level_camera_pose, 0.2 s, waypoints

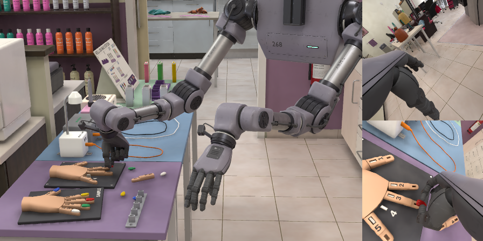R -255 704 1721, -7 97 -22, 27 23 93, 1, tips 15 34 108, 22 55 110, 5 44 69, -11 41 61, -27 38 55. L 38 600 1258, -11 99 -9, 48 14 87, 96, tips 15 12 123, 26 -105 124, 5 -106 125, -16 -106 122, -40 -102 103. Base. Camera 739, -1 30 95, 100 2 0
R436676680493597478527523593001t500500500i500500500m500500500r500500500l500500500 L510650564489599491548514587096t500500500i500500500m500500500r500500500l500500500 B500500500

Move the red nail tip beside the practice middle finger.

R437675680493598479528522594000t502506498i500496498m500500499
